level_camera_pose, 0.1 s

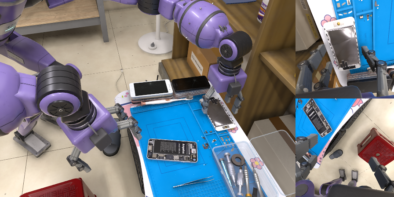R -99 521 336, 21 96 16, -74 26 -61, 128. L 239 636 581, 0 100 0, -97 0 -24, 87. Camera 673, -1 71 70, 100 1 0
R475630334521596516426526439128 L560659395500600500403500476087

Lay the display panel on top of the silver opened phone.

R475631334520597516426526438128
